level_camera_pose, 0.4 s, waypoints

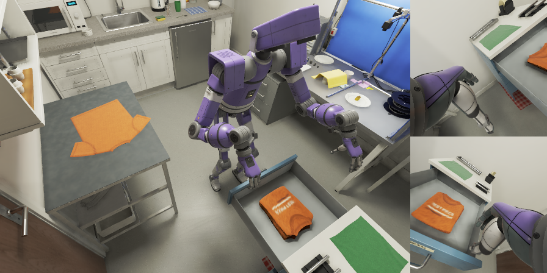R 207 825 476, 2 100 -4, 42 -5 -91, 44, tips 15 17 124, 21 76 126, 4 76 126, -13 76 122. L 683 845 591, 0 100 0, -44 0 90, 96, tips 15 12 123, 21 -106 124, 4 -106 125, -13 -107 122. Base. Camera 973, 0 75 66, 100 0 0
R552706369502600496542495409044t500500500i500500500m500500500r500500500 L671711398500600500456500590096t500500500i500500500m500500500r500500500 B500500500

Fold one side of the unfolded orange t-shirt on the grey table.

R551706369502600496542495409043 L670711398500600500456500590096 B479459440
